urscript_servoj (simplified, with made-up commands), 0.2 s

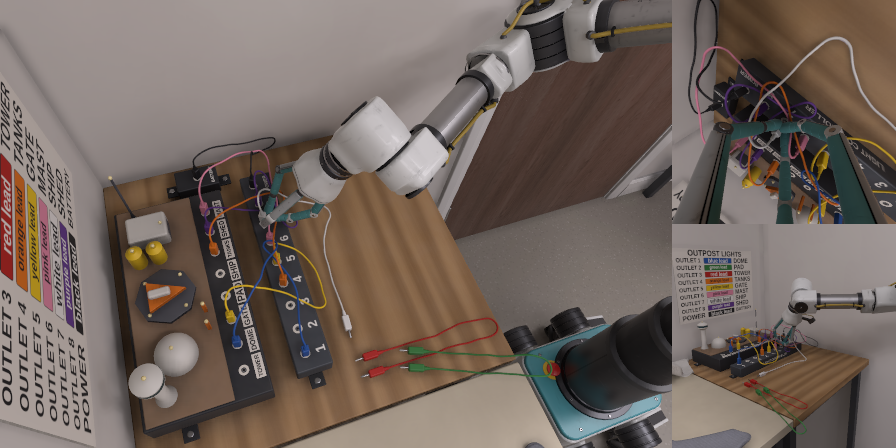R joints 36 48 -48 94 29 -72 -56, 687 -414 58, 49 -21 -85, -1 97 -25, 1, tips 0 -9 198, -1 -1 196, -7 6 198. Torso joints 423. Base. Camera 756 39 802, -20 -47 -86, -95 32 5
servoj([0.6257, 0.8376, -0.8316, 1.6429, 0.4980, -1.2565, -0.9824])
rq_move(254)
set_thumb([0.000, -0.009, 0.198])
set_index([-0.001, -0.001, 0.196])
set_middle([-0.007, 0.006, 0.198])
set_torso([0.423])
set_base([0.000, 0.000, 0.0000])

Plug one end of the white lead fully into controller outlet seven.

servoj([0.6260, 0.8330, -0.8343, 1.6302, 0.4977, -1.2486, -0.9860])
set_thumb([0.000, 0.002, 0.194])
set_index([-0.009, -0.005, 0.192])
set_middle([0.007, -0.004, 0.192])
set_base([0.000, 0.000, -0.0002])
